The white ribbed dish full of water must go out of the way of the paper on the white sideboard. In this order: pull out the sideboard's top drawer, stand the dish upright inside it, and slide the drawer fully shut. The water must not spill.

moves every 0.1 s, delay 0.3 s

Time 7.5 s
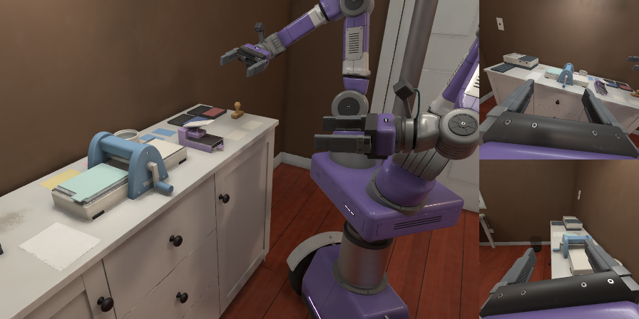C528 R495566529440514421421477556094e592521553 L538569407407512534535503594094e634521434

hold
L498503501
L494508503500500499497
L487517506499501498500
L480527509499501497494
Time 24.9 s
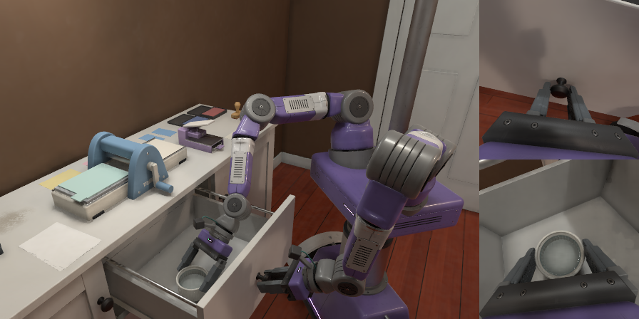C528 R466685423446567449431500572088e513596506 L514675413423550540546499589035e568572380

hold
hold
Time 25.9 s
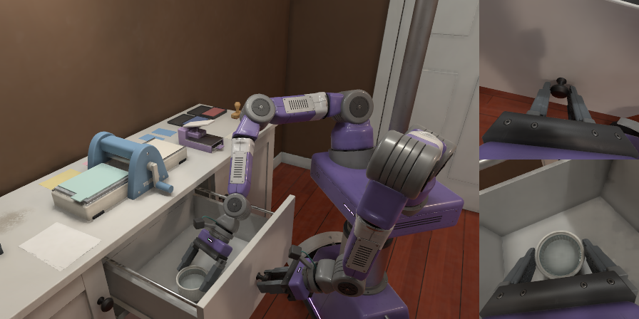C528 R466685423446567448431500572094e513596507 L514675413423550540546499589035e568572380

R500487500
R500478500
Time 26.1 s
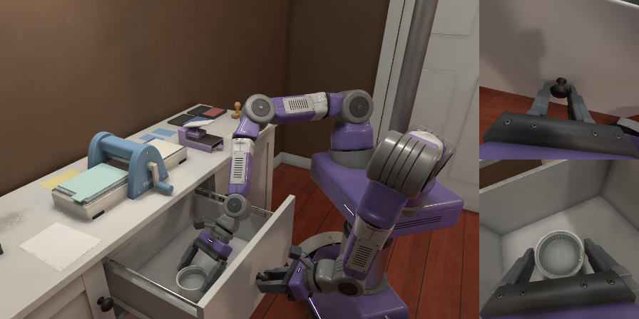C528 R466685423446567448431500572094e513596507 L514675413423550540546499589035e568572380

R501471500
R503461501
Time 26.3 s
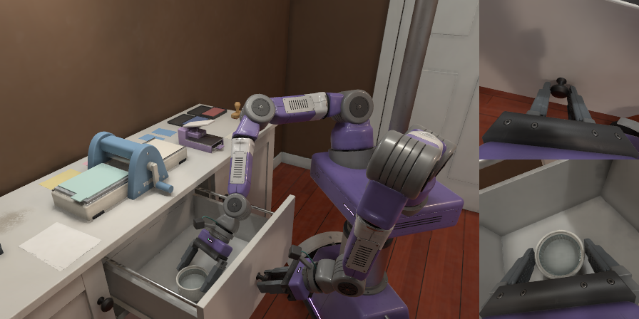C528 R466683423446567448431500572094e513594507 L514675413423550540546499589035e568572380

R504455504
R504451505e512452504
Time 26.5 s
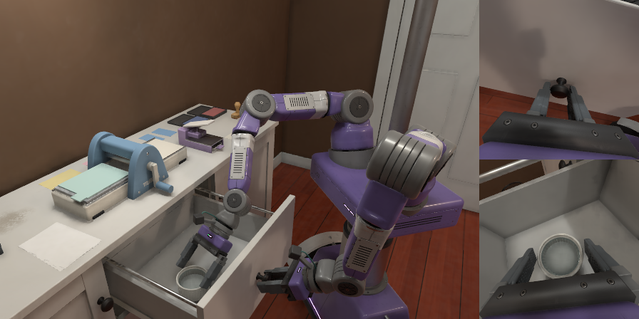C528 R466678423446566448431500572094e513588508 L514675413423550540546499589035e568572380

R505449505e516451503
R507449507e518452507
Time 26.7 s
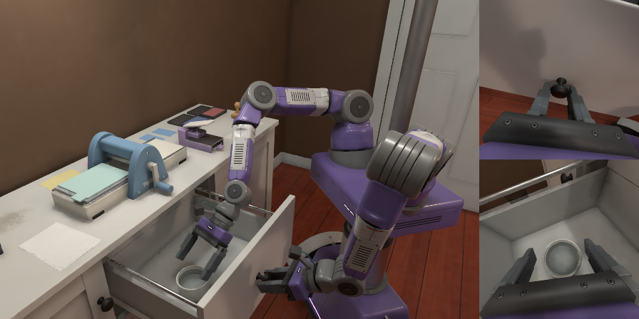C528 R467669423446566448431500572094e515579509 L514675413423550540546499589035e568572380

R509451512e520455512
R513453517
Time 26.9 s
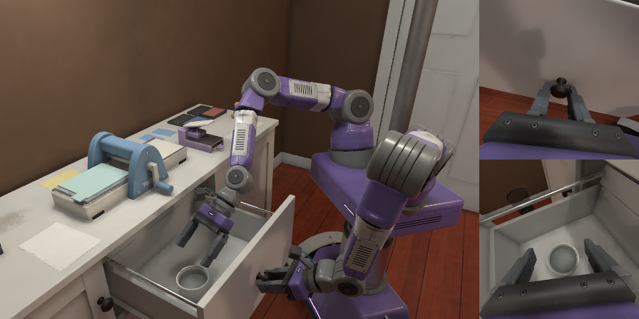C528 R468658425446566448431500572094e518568510 L514675413423550540546499589035e568572380

R516456522
R518459526
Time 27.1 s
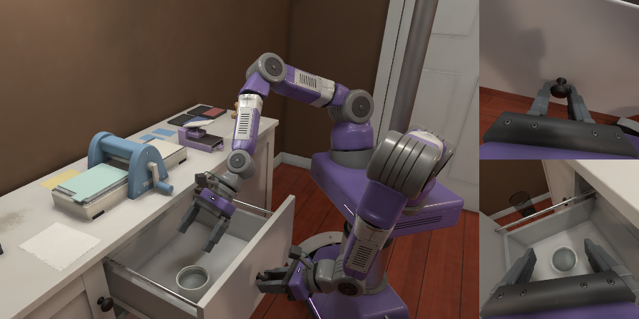C528 R470647426446566448431500572094e522559513 L514675413423550540546499589035e568572380

R519465528
R518472527
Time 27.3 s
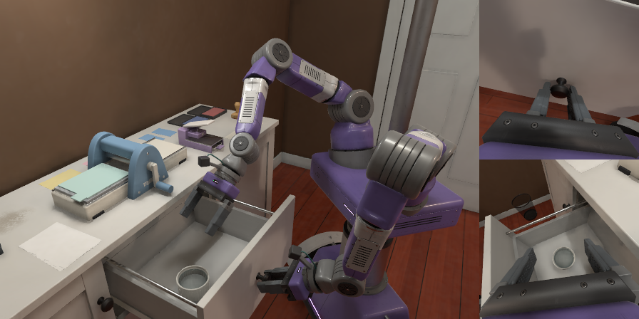C528 R473637431446566448431500572094e527550517 L514675413423550540546499589035e568572380

R515478523
R510485516
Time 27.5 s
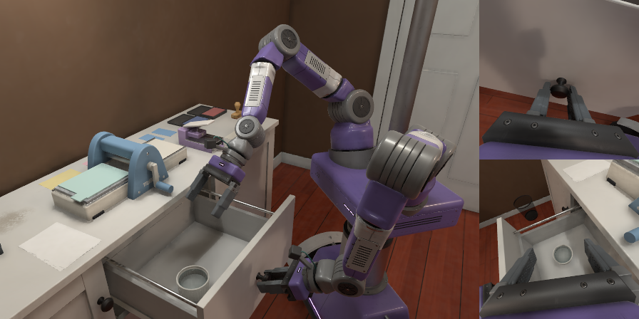C528 R477628437446566448431500572094e533542523 L514675413423550540546499589035e568572380

R506492510
R503497504
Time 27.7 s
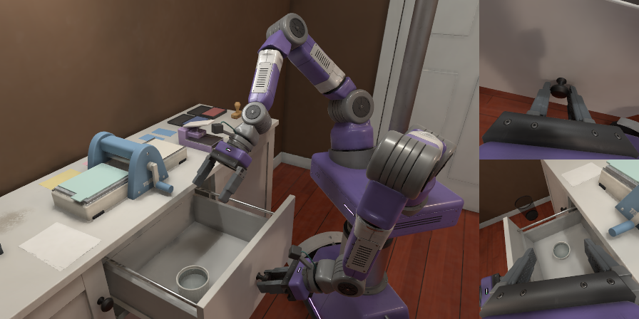C528 R481622442446566448431500572094e538537528 L514675413423550540546499589035e568572380

hold
hold
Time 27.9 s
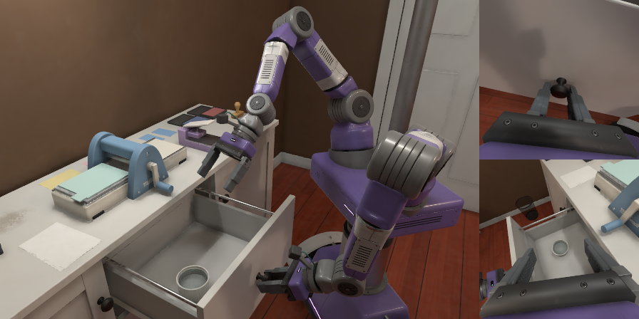C528 R483619445446566448431500572094e541535530 L514675413423550540546499589035e568572380

hold
L498500500
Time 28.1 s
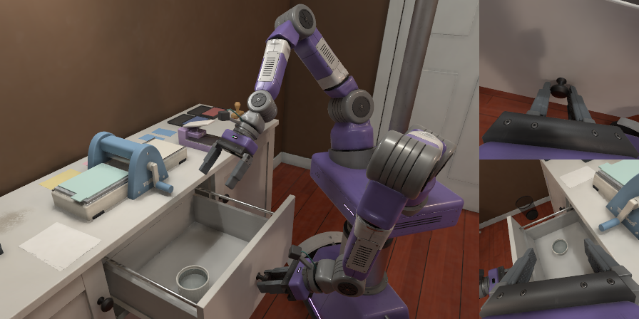C528 R483619446446567448431500572094e541535530 L514675413423550540546499589035e568572380

R500500500 L495500501
L490500504
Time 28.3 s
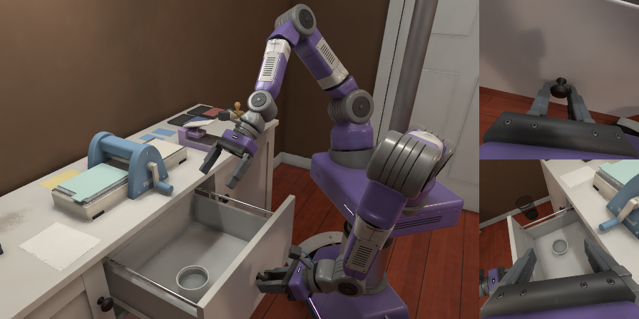C528 R483619446446567448431500572094e541535530 L514675413423550540546499589035e568572380

L485500507
L480500510
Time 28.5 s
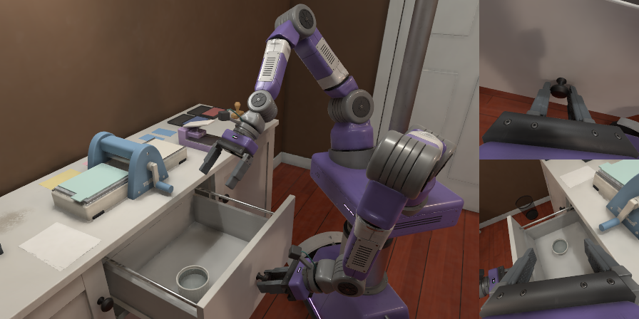C528 R483619446446567448431500572094e541535530 L514675413423550540546499589035e568572381

L477500512
L472500515
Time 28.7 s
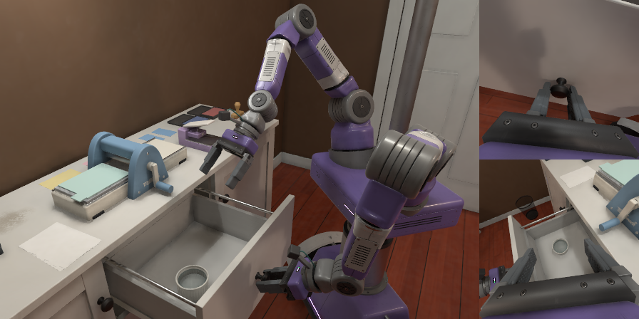C528 R483619446446567448431500572094e541535530 L512675414423550540546499589035e567572382

L468500517
L464500519
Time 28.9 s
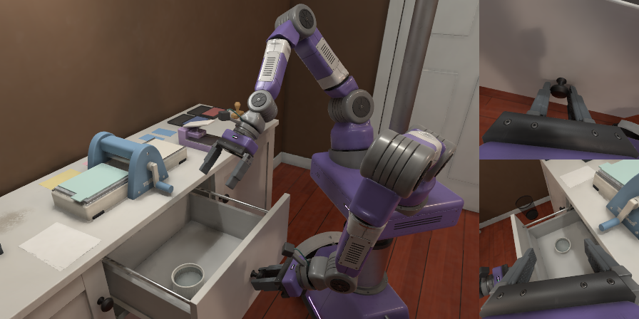C528 R483619446446567448431500572094e541535530 L508675416423550540546499589035e564573383

L462500520
L462500521
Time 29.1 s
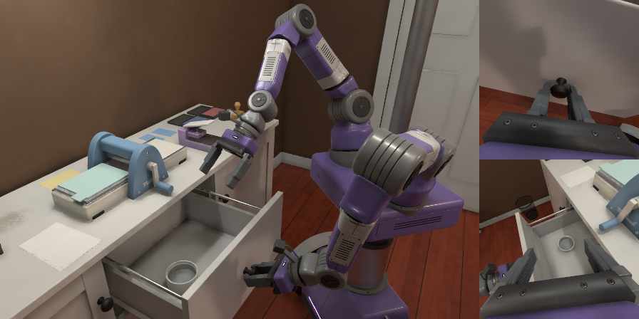C528 R483619446446567448431500572094e541535530 L502675420423550540545499589035e561574386

L462500521
L462500521
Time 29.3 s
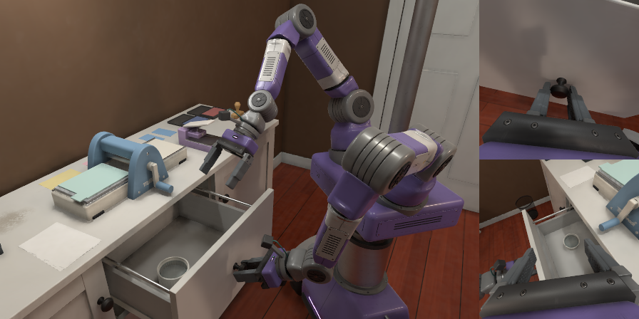C528 R483619446446567448431500572094e541535530 L495675424423550540545499589035e557575389

L462500521e483507518
L462500521e484509517
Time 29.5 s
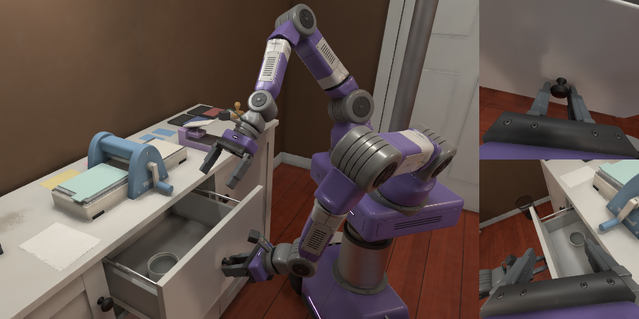C528 R483619446446567448431500572094e541535530 L487675429423550540545499589035e553576393

L463500520
L466500518
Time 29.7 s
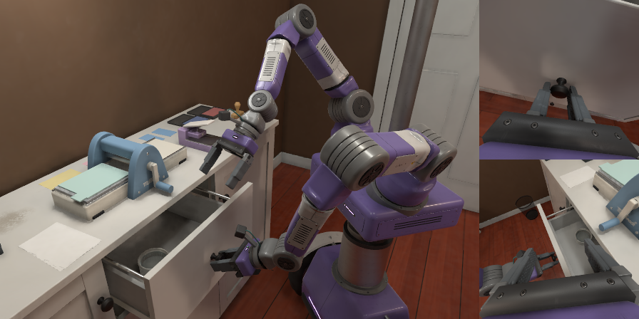C528 R483619446446567448431500572094e541535530 L479675434423550540545499589035e549578397

L469500517
L473500514
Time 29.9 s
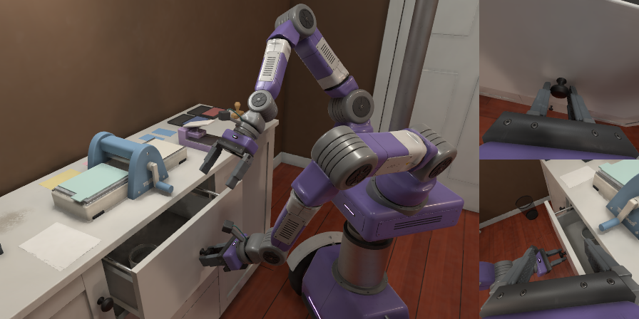C528 R483619446446567448431500572094e541534530 L471675439423550540545499589035e546580400

L477500512
L482500509
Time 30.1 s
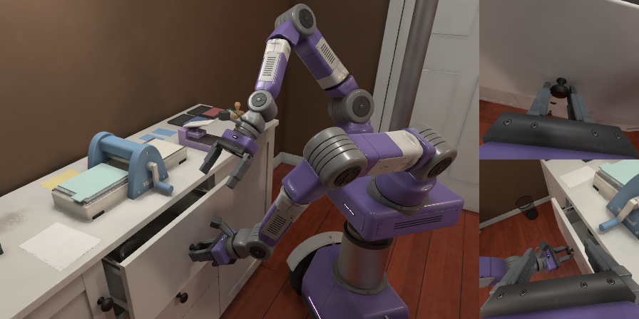C528 R483619446446567448431500572094e541534530 L465675443423550540545499589035e543582404

L485500507
L489500505
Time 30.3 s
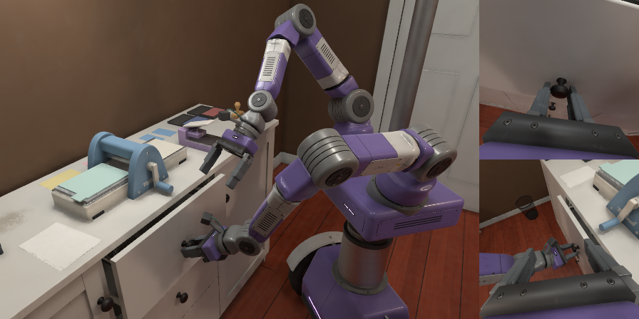C528 R483619446446567448431500572094e541534530 L459675446423550540545499589035e541584407

L492500503
L495500502
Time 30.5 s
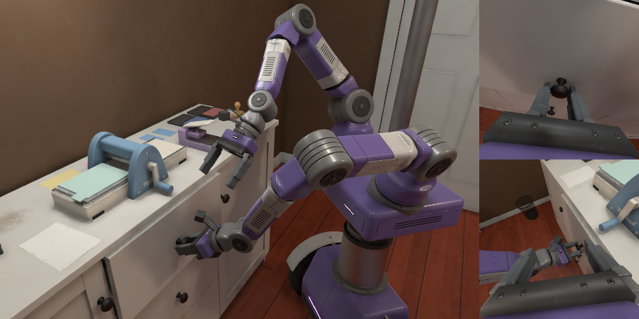C528 R483619446446567448431500572094e541534530 L456675448423550540545499589035e540585408

L496500501
L497500500
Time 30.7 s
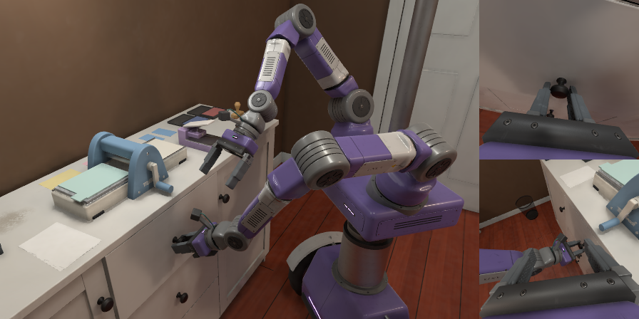C528 R483619446446567448431500572094e541534530 L453675449423550540545499589035e540586409

L497500500
L497500500
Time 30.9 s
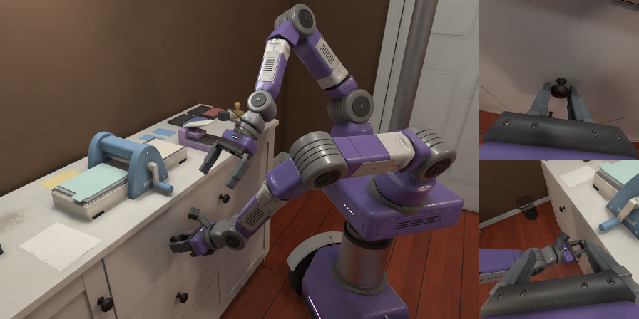C528 R483619446446567448431500572094e541534530 L452675450423550540545500589035e539586410

L497500500
hold
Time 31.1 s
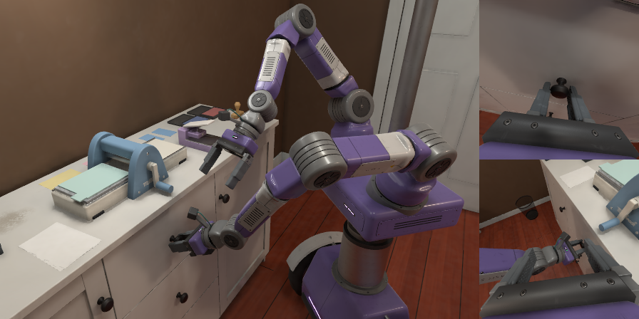C528 R483619446446567448431500572094e541534530 L452675450423550540546499589035e539586410

hold
L497500500499498501515
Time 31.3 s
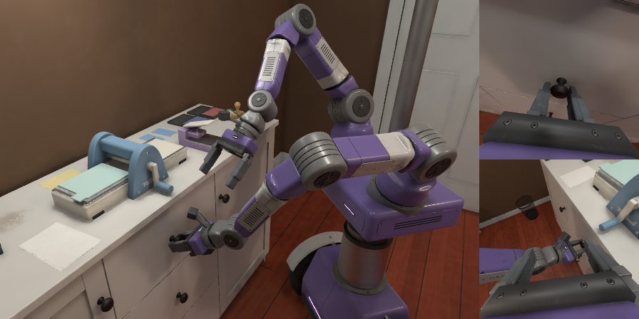C528 R483619446446567448431500572094e541534530 L452675450423550540545499589035e539586410

hold
hold
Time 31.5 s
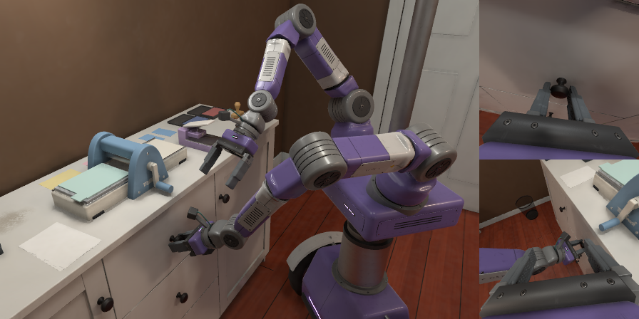C528 R483619446446567448431500572094e541534530 L452675450423550540545499589035e539586410

hold
hold
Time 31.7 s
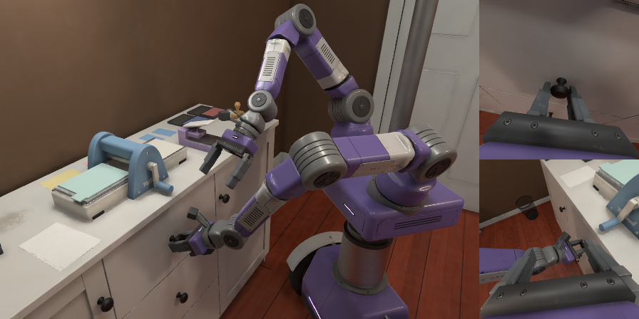C528 R483619446446567448431500572094e541534530 L452675450423550539545500589035e539586410

hold
L503500499500499500504
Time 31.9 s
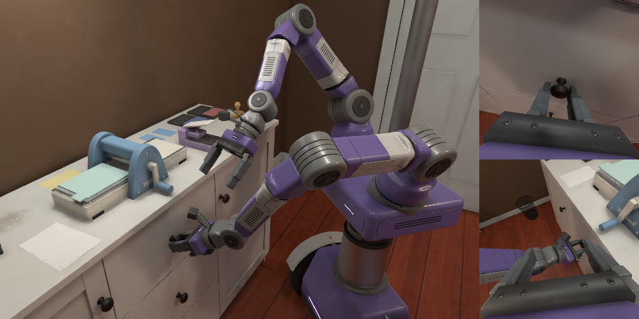C528 R483619446446567448431500572094e541534530 L452675450423550539545500589040e539586410

L508500496
L516499490500500500511
